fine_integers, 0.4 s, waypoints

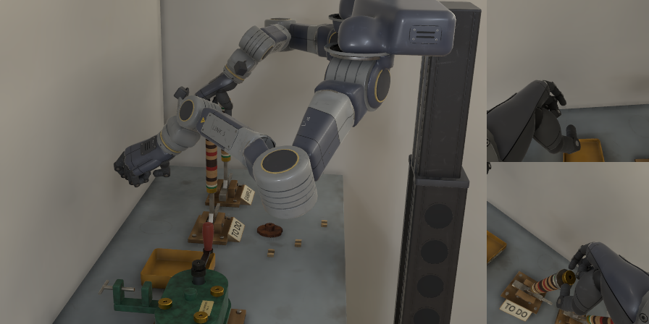R 426 -118 293, -1 -1 -100, 100 3 -1, 17, tips 17 25 107, 17 69 108, 7 44 71, -10 40 62, -21 39 57. L 524 154 253, 14 -49 -86, -96 -28 0, 24, tips 16 -19 106, 17 -74 108, 7 -43 74, -10 -40 66, -21 -39 59. Base. Camera 130 1460 782, 13 -93 -34, -99 -14 1
42570,-11805,29293,-21906,-22495,196,1697,1657,2468,10675,1719,6915,10813,657,4414,7079,-1003,4009,6205,-2127,3910,5678,52364,15396,25267,22129,-16513,6020,2408,1622,-1946,10624,1676,-7385,10796,657,-4322,7415,-969,-4009,6620,-2111,-3919,5946,0,0,0

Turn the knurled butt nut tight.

42678,-11795,29394,-12600,-28731,65,1604,1680,2472,10675,1734,6883,10809,657,4326,7350,-989,4003,6533,-2128,3892,5900,52294,15263,25303,22147,-16526,6012,2443,1667,-1967,10629,1672,-7450,10793,658,-4323,7426,-977,-4088,6549,-2115,-3879,5972,0,-3,-2
